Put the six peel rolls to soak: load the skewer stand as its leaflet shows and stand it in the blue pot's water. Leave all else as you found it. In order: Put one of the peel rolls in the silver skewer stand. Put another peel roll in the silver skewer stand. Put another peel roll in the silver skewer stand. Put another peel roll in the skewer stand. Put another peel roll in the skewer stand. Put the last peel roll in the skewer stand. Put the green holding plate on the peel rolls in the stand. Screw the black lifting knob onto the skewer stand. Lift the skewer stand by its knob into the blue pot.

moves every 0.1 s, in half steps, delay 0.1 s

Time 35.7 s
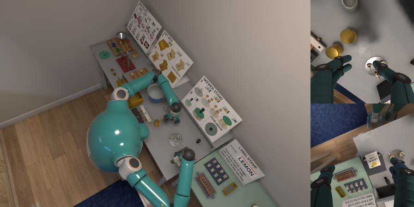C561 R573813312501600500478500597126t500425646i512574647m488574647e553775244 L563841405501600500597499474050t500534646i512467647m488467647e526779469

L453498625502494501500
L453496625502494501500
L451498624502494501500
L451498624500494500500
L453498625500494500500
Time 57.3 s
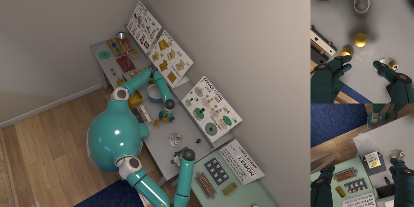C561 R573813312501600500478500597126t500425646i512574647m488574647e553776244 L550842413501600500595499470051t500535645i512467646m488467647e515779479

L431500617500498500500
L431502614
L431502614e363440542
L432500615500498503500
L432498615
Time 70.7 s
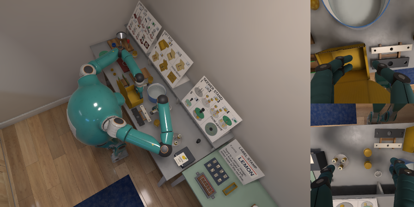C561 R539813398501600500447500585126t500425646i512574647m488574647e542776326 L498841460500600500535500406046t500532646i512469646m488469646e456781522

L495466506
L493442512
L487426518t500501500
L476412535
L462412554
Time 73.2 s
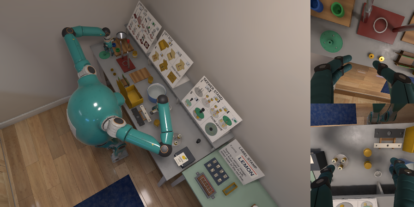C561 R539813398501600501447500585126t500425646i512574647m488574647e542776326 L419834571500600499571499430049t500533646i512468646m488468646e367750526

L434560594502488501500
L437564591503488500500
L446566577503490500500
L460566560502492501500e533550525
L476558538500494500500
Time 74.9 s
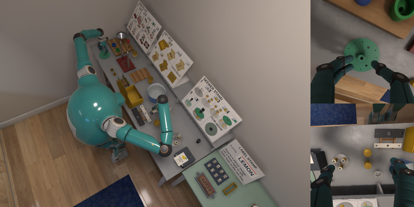C561 R539813398501600500447500585126t500425646i512574647m488574647e542776326 L400863598500600499579499439040t500529646i512472646m488472646e378770536

L500530500t500495500m500504500
L500522500t500495500i500505500m500504500
L500516500t500495500i500505500m500504500
Lt500495500m500504500
Lt500495500i500505500m500504500
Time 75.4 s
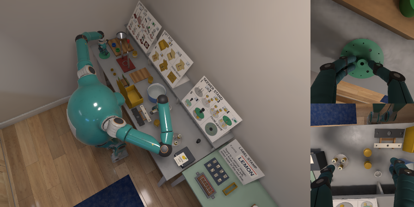C561 R539813398501600500447500585126t500425646i512574647m488574647e542776326 L400869598500600499579499439025t500521646i512479646m488478646e380774537

Lt500495500i500504500m500504500
Lt500495500i500504500m500504500
Lt500497500i500505500m500504500
Lt500498499i500501500m500501500
Lt500494497i500504498m500503498
L500496500t500489495i500507497m500507497
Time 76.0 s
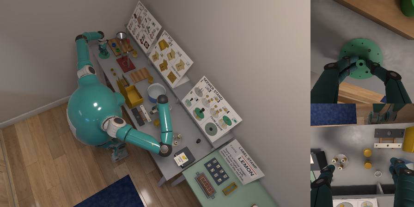C561 R539813398501600500447500585126t500425646i512574647m488574647e542776326 L400869598500600500579500439017t500516646i512483647m488482646e380774537

L500474500t500486494i500510496m500509497
L503446497i500509497
L514420480500498500500t500488495m500510497
L528404463500494500500t500489496
L539396447500490500500
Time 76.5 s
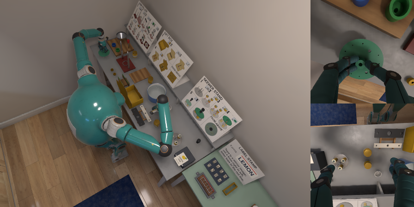C561 R538813398501600500447500585126t500425646i512574647m488574647e542776326 L403853595500600500580500440014t500514645i512484646m488482646e374763533

L548394436500488500500
L553396430499488502500
L557402425497488500500
L564414418497488500500
L569424409498488499500
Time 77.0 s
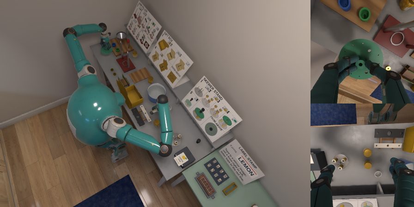C561 R539813398501600500447500585126t500425646i512574647m488574647e542776326 L417827575500600501586501450014t500514645i512484646m488482646e366749525

L574440403498488499500
L578454398497488500500
L581468393497488500500
L583480392497488500500
L581494391497488500500
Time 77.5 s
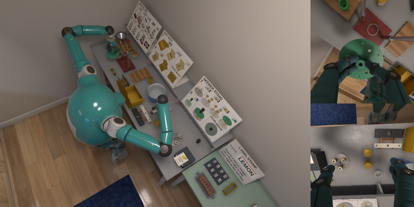C561 R539813398501600500447500585126t500425646i512574647m488574647e542776326 L438816548500600501591501460014t500514645i512484646m488482646e367748526

L581504391497488500500
L581516391498488499500e569538542
L581526393498488499500
L580532395498488499500
L579538394497488500500
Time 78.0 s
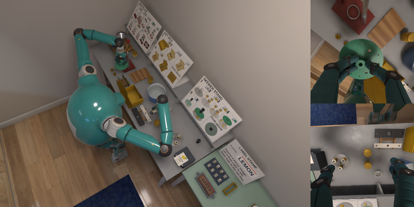C561 R539813398501600500447500585126t500425646i512574647m488574647e542776326 L460820519500600500595500470014t500514645i512484646m488482646e388759537

L579538394499488502500
L577538395500488500500
L579538396500488500500
L578536398498488499500e634544480
L570534404498488499500e621534471
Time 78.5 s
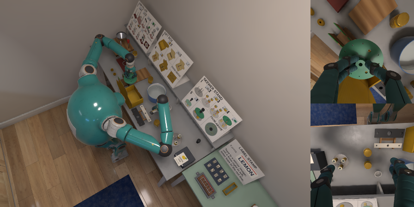C561 R539813398501600500447500585126t500425646i512574647m488574647e542776326 L481831491499600500598501480014t500514645i512484646m488482646e424774538

L562530416500490500500
L547524438500492500500
L532514456
L515508479500498497500
L505502494
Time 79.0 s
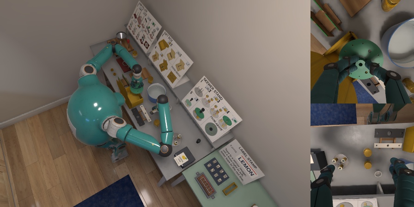C561 R539813398501600500447500585126t500425646i512574647m488574647e542776326 L493836476500600500599500486014t500514645i512484646m488482646e443780531

hold
hold
L500500500
B501497499
B502493496
B504488493
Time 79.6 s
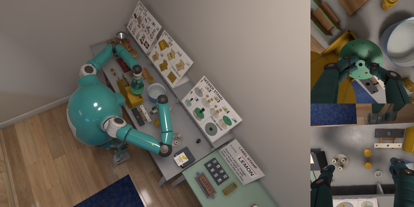C561 R539813397501600500448500585126t500425646i512574647m488574647e542776325 L494836475500600500599500486014t500514645i512484646m488482646e444780531

B506483491
B507479489
L501500498 B508475487
B509472485
B511469483
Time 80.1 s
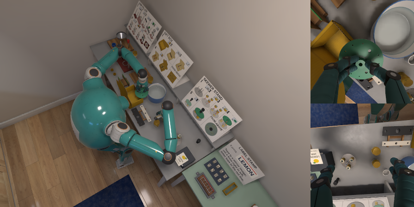C561 R548813384501600500451500587126t500425646i512574647m488574647e548776312 L506836464500600500598500481014t500514645i512484646m488482646e459780522

B512466481
B512464480
B512463480
B512462480
B512462480
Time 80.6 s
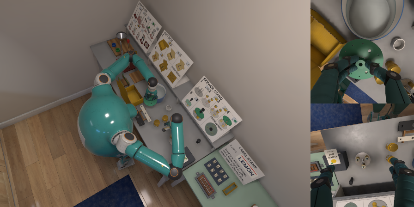C561 R562813361501600500458500591126t500425646i512574647m488574647e557776290 L526836445500600500597500474014t500514645i512484646m488482646e483780506

B512463480
B512465480
B511467482
B510469483
B509472485
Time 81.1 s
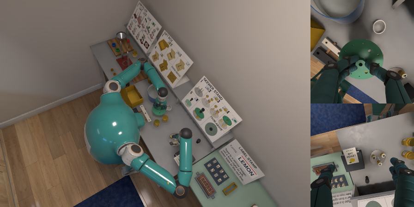C561 R574813339501600500465500593126t500425646i512574647m488574647e563776268 L544836425500600500595500467014t500514645i512484646m488482646e505780489

B508475487
B507479489
B506484491
B504489494
B502494496
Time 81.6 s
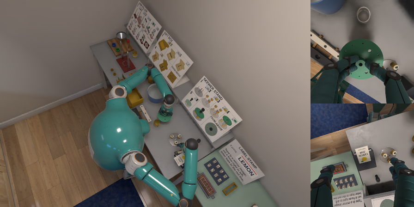C561 R579813327501600500468500595126t500425646i512574647m488574647e566776257 L553836413500600500593500464014t500514645i512484646m488482646e516780480

hold
B500499500
B501499500
B501498499
B501496498
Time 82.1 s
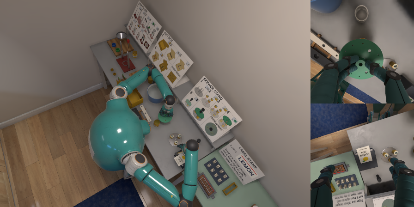C561 R580813325501600500469500595126t500425646i512574647m488574647e566776255 L554836412500600500593500463014t500514645i512484646m488482646e518780478

B501495497
B502495497
B502494497
B503493497
B503493496
